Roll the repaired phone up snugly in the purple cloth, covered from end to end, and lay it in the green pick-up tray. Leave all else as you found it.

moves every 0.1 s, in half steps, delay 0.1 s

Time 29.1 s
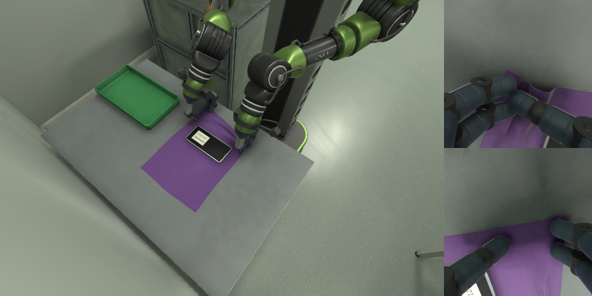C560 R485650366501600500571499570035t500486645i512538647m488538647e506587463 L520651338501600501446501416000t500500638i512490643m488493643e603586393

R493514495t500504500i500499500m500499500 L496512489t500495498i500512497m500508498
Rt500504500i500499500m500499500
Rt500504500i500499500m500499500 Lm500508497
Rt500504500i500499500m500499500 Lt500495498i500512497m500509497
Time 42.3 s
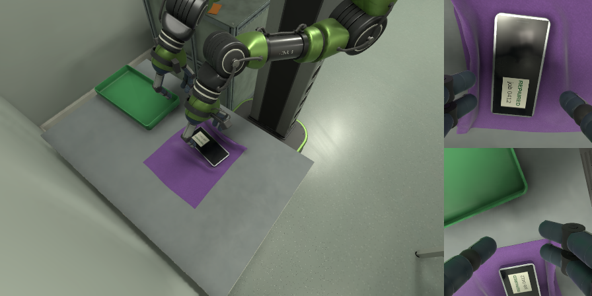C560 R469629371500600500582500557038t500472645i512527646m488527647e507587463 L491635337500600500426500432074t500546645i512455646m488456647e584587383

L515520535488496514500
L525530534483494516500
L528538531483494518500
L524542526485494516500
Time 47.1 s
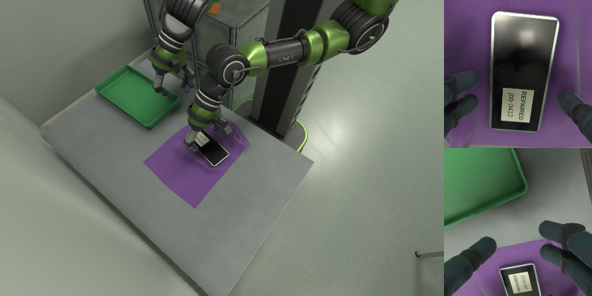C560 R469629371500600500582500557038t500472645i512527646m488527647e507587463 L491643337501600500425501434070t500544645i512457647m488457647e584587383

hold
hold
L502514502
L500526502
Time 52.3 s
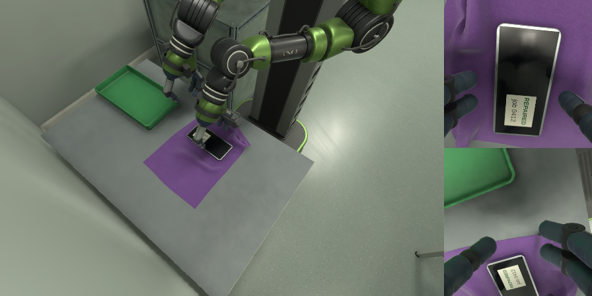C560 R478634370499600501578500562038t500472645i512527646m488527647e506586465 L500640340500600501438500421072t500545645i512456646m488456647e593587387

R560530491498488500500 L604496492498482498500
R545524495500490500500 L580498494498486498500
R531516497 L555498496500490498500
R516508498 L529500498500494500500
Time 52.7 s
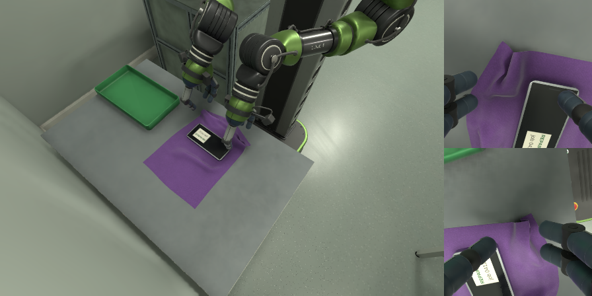C560 R488639368499600500574500567038t500472645i512527646m488527647e505586466 L516640339500600500447500415071t500545645i512456646m488456647e604586392

hold
hold
hold
R500504500495494503500t500499500i500501500m500501500 L500504498496504501500t500495500i500504500m500504500
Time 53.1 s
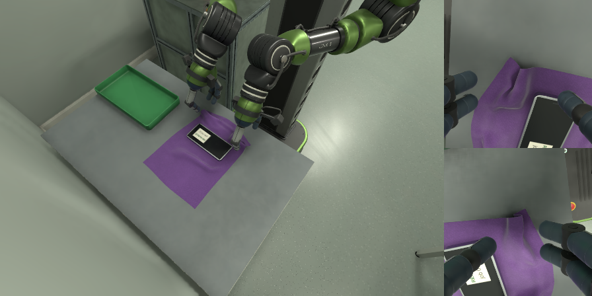C560 R489640368500600500574500568038t500472645i512527646m488527647e505586466 L519640339500600500448500414071t500545645i512456646m488456647e605586393

R500510500491490507500 L501510496491508505500t500488500i500512500m500512500
R500518500488492510500 L501520496487508508500t500488500i500512500m500512500
R502524502486496512500 L500524500484504510500t500489500i500512500m500512500
R502526500486500512500 L500526500484500510500t500497500i500502500m500502500
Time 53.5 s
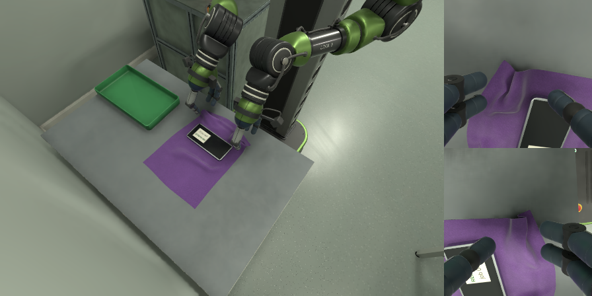C560 R489642367495600494571508570039t500471645i512528646m488528647e505586469 L519643338496600494445493417048t500533645i512467647m488468647e608585394

R500528500486500512500 L498524500484500510500t500493499i500505499m500505499
R498524498490500511500 L496522497489500508500t500499500i500501500m500501500
R497520495493500507500 L495518495491502507500t500495499i500505499m500505499
R493516493 L491514491t500500501i500502501m500502501
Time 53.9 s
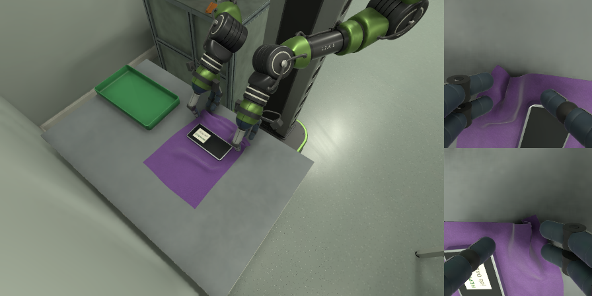C560 R488647367488599488570517570040t500471645i512528646m488528647e504586472 L518646337492599486446484418041t500529645i512471646m488471646e610585394

R492510489 L490512488498500502500t500497500i500502500m500502500
R488506486 L490510488t500502501i500500501m500500501
R488504486 L493508491
R490504488 L497508495t500502500
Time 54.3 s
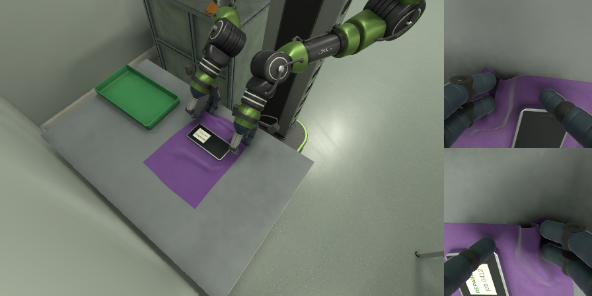C560 R486648365488599487570517569040t500471645i512528646m488528647e505586469 L516649335491599485446483418039t500528646i512472647m488472647e608585394

R495506493 L498506498
L500504500
R502502502 L504504503
R505502507 L507504507m500500499
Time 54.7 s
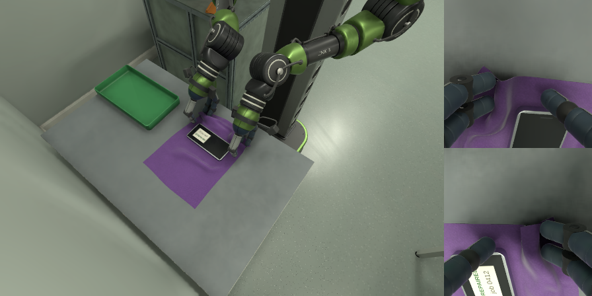C560 R486649364488599488570517569040t500471645i512528646m488528646e505586468 L516649335491599485446483418040t500529645i512472647m488472647e608585394

R510502514 L514504514
R513500518i500501501 L519502521i500499500m500499500
R517500523i500502501 L524502526i500497500
R518500525i500503501m500502501 L526500528m500498501
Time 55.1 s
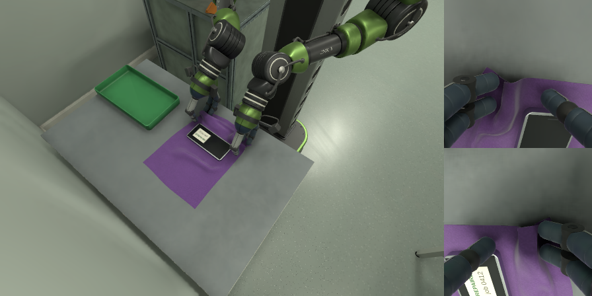C560 R487649366488598487570517569038t500471645i512526646m488527646e504586471 L518649337491598485446483418038t500529645i512475646m488474646e611584395

R518500525m500503501 L526500528i500496500m500497501
R517500521i500504501 L524500526i500496501
R513500518i500504501 L519502521i500496501m500496501
Ri500504501 L514502514
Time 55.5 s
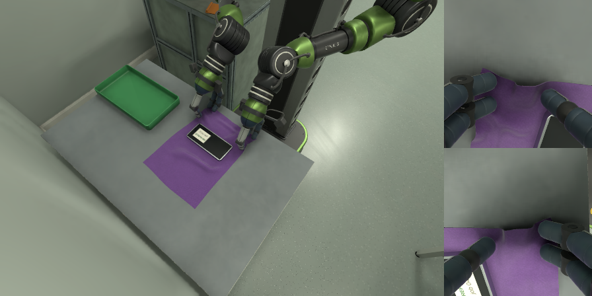C560 R490649370488598487570517569039t500471645i512527646m488527647e504585474 L522649342491598485446483418039t500529645i512473646m488474646e616583396

Ri500504501 L507502507m500496501
Ri500505501m500503500 Li500496501m500495501
R502502502
Rm500504500
Lm500494501
R500498502505500497500i500506501 L502498500505500497500
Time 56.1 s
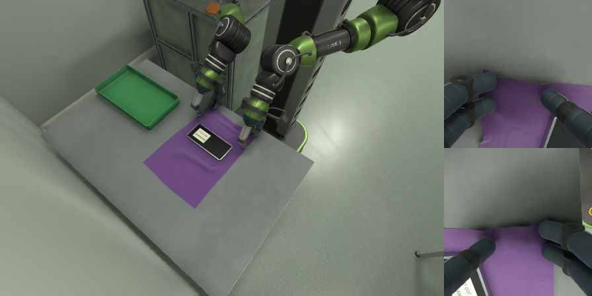C560 R491649370488598487570517569040t500471645i512527647m488529646e503585475 L522649342491598485446483418039t500529645i512473646m488473646e616583396

R498496500507500491500m500502501 L500494498511500494500i500496501
R497496495512500488500 L497496495516500490500i500496501
R497498491515500484500m500499500 L493498495518500489500i500499500m500498500
R497504491514498486500i500498500m500498500 L493506495518500489500i500502500m500502500
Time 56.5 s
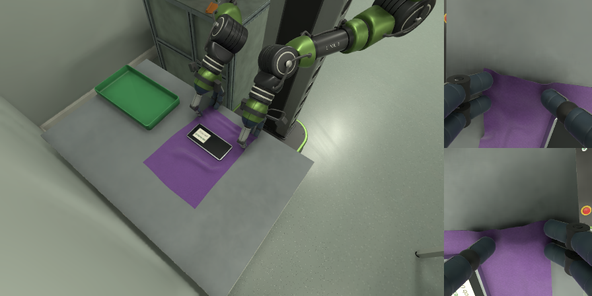C560 R490649370494600494571508570043t500471645i512532647m488531647e505586471 L522649342496600493445492417043t500529645i512469647m488468647e612584395

R497510495512500488500i500496499 L495510495516500490500m500503499
R498514498507500493500m500498500 L498514498509500493500
R500514500 L500512500505500497500m500502500
Ri500497500 Li500502499
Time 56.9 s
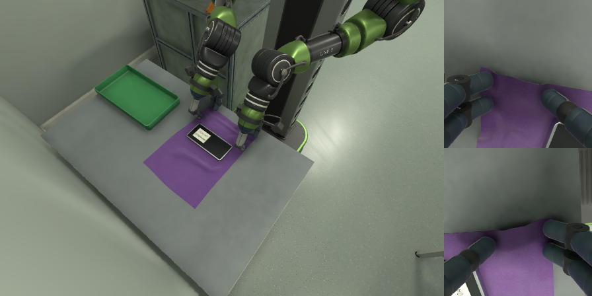C560 R490650369500600499571500571042t500471645i512530646m488529647e505586468 L522650341500600500445500416042t500529645i512470647m488471646e608585394

Rm500499500 Lt500496499i500504499m500503500
Ri500497500 L500510500t500491498i500507499m500505499
Rm500499500 Lt500488497i500509498m500507498
hold
